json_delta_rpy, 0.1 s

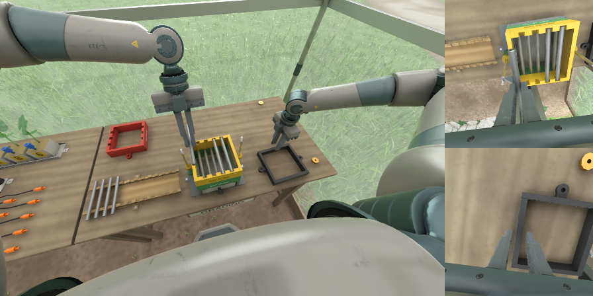R 478 -387 57, 0 -1 -100, -100 -5 0, 28. L 433 10 271, -35 0 -94, 0 -100 -1, 11. Base. Camera 125 -21 658, 55 -14 -82, -25 -97 0

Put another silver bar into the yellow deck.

{"left": {"position": {"x": 0.0, "y": -11.1, "z": -19.1}, "grip": 0.00}}
